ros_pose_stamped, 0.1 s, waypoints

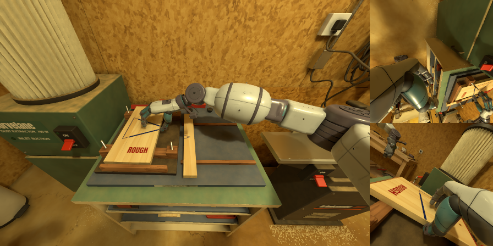R 700 148 870, 1 42 -91, 1 91 42, 62, tips 21 17 153, 30 99 154, 6 99 155. L 297 474 912, 51 -86 0, 0 0 100, 45, tips 21 -25 153, 30 -90 154, 6 -90 155. Base. Head 0 40. Camera 257 0 1260, 77 0 -64, 0 -100 0
right_pose: {position: {x: 0.6999, y: 0.1479, z: 0.8704}, orientation: {x: 0.008, y: 0.977, z: 0.214, w: 0.003}}
right_gripper: {position: 0.0616}
right_thumb: {thumb_x: 0.0212, thumb_y: 0.0166, thumb_z: 0.1534}
right_index: {index_x: 0.0295, index_y: 0.0986, index_z: 0.1543}
right_middle: {middle_x: 0.0057, middle_y: 0.0986, middle_z: 0.1546}
left_pose: {position: {x: 0.2968, y: 0.4740, z: 0.9123}, orientation: {x: 0.682, y: 0.186, z: 0.188, w: 0.681}}
left_gripper: {position: 0.0452}
left_thumb: {thumb_x: 0.0215, thumb_y: -0.0248, thumb_z: 0.1527}
left_index: {index_x: 0.0300, index_y: -0.0904, index_z: 0.1544}
left_middle: {middle_x: 0.0062, middle_y: -0.0905, middle_z: 0.1549}
base: {forward: 0.0000, left: 0.0000, turn_left: 0.000}
head: {pan: -0.001, tilt: 0.699}

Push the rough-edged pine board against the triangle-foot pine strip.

right_pose: {position: {x: 0.7014, y: 0.1501, z: 0.8705}, orientation: {x: 0.008, y: 0.976, z: 0.215, w: 0.003}}
right_gripper: {position: 0.0586}
right_thumb: {thumb_x: 0.0212, thumb_y: 0.0196, thumb_z: 0.1534}
right_index: {index_x: 0.0295, index_y: 0.0985, index_z: 0.1543}
right_middle: {middle_x: 0.0058, middle_y: 0.0999, middle_z: 0.1545}
left_pose: {position: {x: 0.2957, y: 0.4739, z: 0.9125}, orientation: {x: 0.682, y: 0.185, z: 0.186, w: 0.683}}
left_gripper: {position: 0.0460}
left_index: {index_x: 0.0301, index_y: -0.0909, index_z: 0.1547}
left_middle: {middle_x: 0.0062, middle_y: -0.0908, middle_z: 0.1544}
base: {forward: -0.0001, left: 0.0003, turn_left: 0.000}
head: {pan: -0.002, tilt: 0.699}
